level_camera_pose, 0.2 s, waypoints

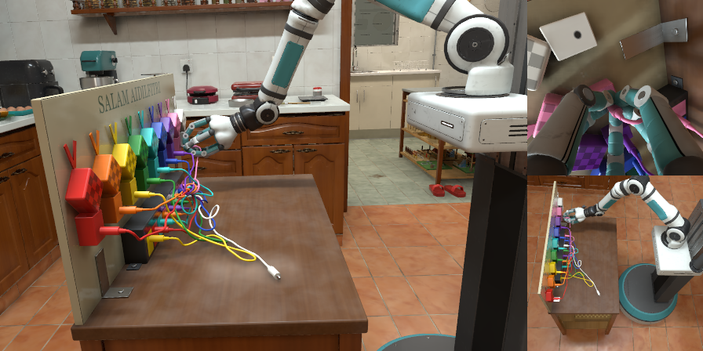R -228 252 1167, -91 41 1, 11 28 -95, 5, tips 0 -9 145, 8 -2 143, 4 8 143, -6 11 145, -15 -6 143. Base. Camera 1184, -1 28 96, 100 4 0
R443563542409541501511528405005t500500500i500500500m500500500r500500500l500500500 B500500500

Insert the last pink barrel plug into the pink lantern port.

R442563542409541501511528405036t500530475i465511463m479469462r524465459l535512467
